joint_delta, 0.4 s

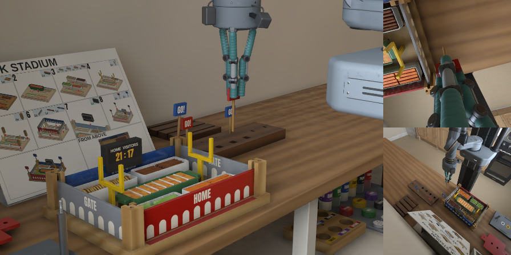R joints 24 -46 19 133 -10 33 -15, 455 36 205, 1 -1 -100, 50 -86 1, 13. Torso joints 911. Base. Camera -331 953 456, 68 -68 -27, -71 -71 0

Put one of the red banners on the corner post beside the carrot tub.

R526274418595510491698496
